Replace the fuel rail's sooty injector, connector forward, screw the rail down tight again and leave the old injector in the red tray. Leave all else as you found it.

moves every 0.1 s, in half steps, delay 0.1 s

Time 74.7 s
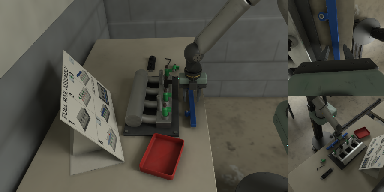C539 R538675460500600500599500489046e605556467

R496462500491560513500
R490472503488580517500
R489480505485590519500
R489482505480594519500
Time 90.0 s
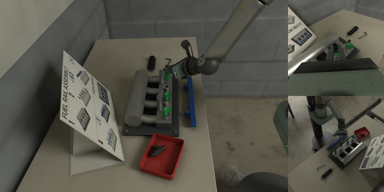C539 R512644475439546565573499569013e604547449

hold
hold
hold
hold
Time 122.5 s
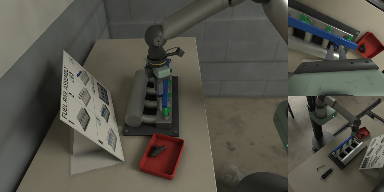C539 R503647441500600500547500412016e587559453

R501500502500384500500
R501500502500384500500
R499500498500384500500
R500502500500384500500e496528536
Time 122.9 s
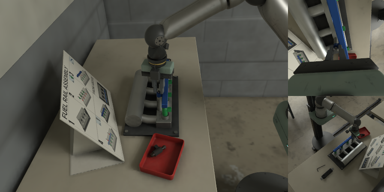C539 R503647441500600500598500481016e588564461

R500502500500386500500
R500500500500386500500
R500500500500384500500
R500500500500384500500e495534534
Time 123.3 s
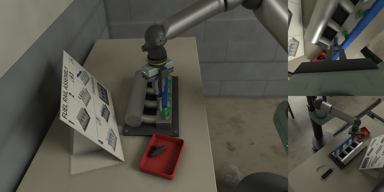C539 R503647441500600500576500564016e587569468

R500500500500394500484
R500502500500434500500
hold
hold
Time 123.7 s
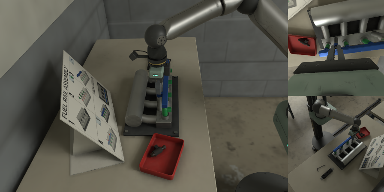C539 R503647441500600500514500599009e586575474

hold
hold
R500502500500548500500
R500500500500598500500
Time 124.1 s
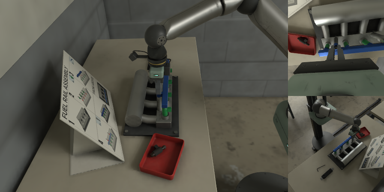C539 R503647441500600500518500598009e586575474

R500500500500614500500e504474473
R500502500500616500500
R500502500500616500500
R500502500500614500500
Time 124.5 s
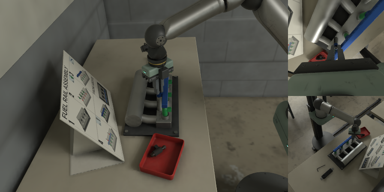C539 R503647441500600500587500549009e587569468

R500502500499616498500e501476470
R500502500499616498500
R500502500501616497500
R502502499502614499500
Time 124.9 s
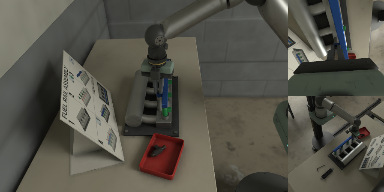C539 R503647441500600499593500463009e588563461

R502502499502614499500e501482470
R502502499500616500500
R502502499499616498500
R502502499499616498500
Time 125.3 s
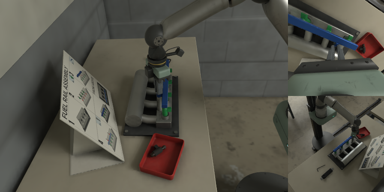C539 R503647441499600500529500404009e588559453

R502502499499616498500
R502502499499614498500e497492472
R502502499500614500500
R502502499502616499500
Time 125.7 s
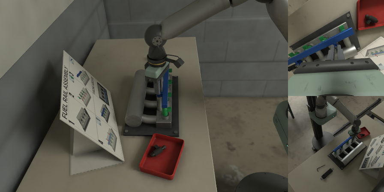C539 R503647441500600499444499417009e587556446

R502502499499616498500
R502502499499614498500e497496477
R502502499500614500500
R502502499500616500500
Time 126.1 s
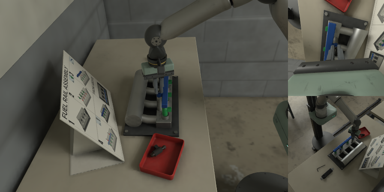C539 R503647441500600500400500491009e587554439

R501502497499616498500
R501502497499608498510
R501502497502566499507
hold
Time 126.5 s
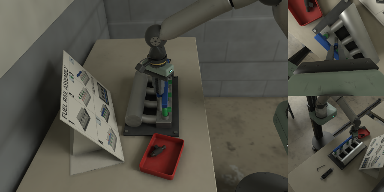C539 R503647441500600500425500567019e586553433

R500500500499502498500
R500500500499490498500
R500500500500450500500e504502521
R502500499500406500500
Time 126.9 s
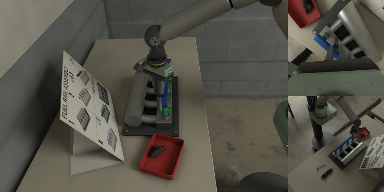C539 R503647441500600500422500563016e586553432

R502500499500388500500
R499500498500384500500
R500500500499384498500
R501500502499384498500e502508535
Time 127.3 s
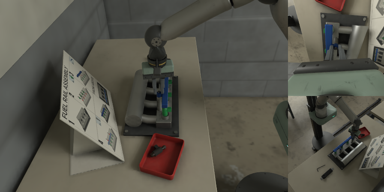C539 R503647441500600500401500483016e587554438

R500502500498386501500
R501500502498386501500
R500500500500384500500
R501502502500384500500e501512533
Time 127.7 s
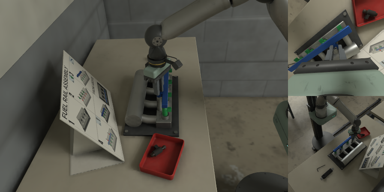C539 R503647441500600499451500413016e587555445

R500502500500384500500
R500502500500384500500
R499502498500386500500e500516536
R499502498500386500500
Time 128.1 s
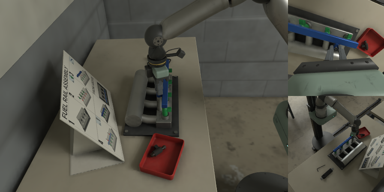C539 R503647441500600500537500407016e587558452

R500502500500384500500
R499500498500384500500e500522536
R500502500500384500500
R500502500500384500500
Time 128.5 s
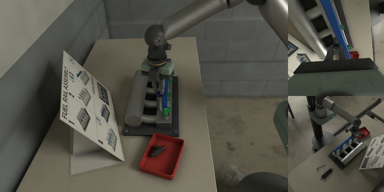C539 R503647441500600500595500470016e587562460

R502502499500384500500
R501502497497386499500e498532537
R500502500497384499500
R500502500500384500500
